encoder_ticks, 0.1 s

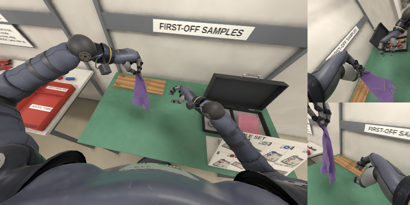R joints 8 35 -29 129 27 -49 46, 467 -64 1169, 20 58 -79, 93 14 34, 25, tips 15 27 124, 24 67 125, 6 67 125, -10 40 66, -22 39 59. L joints 67 60 -59 124 76 -51 12, 491 115 1309, 20 -24 -95, -59 74 -31, 0, tips 14 -36 125, 25 -46 124, 6 -49 126, -10 -43 56, -22 -42 51. Torso joints 941. Base. Head 6 57. Camera 120 7 1639, 54 5 -84, 10 -100 0
2139,2445,1722,3519,2351,1487,2573,25,15,27,124,24,67,125,6,67,125,-10,40,66,-22,39,59,2813,2727,1377,3464,2915,1465,2187,0,14,-36,125,25,-46,124,6,-49,126,-10,-43,56,-22,-42,51,941,0,0,2048,2113,2699

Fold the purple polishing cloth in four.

2101,2398,1741,3515,2303,1487,2617,25,15,27,124,24,67,125,6,67,125,-10,40,66,-22,39,59,2817,2710,1374,3451,2909,1460,2188,0,18,-68,111,19,-35,119,5,-35,118,-10,-43,56,-22,-42,51,941,0,0,2048,2115,2699
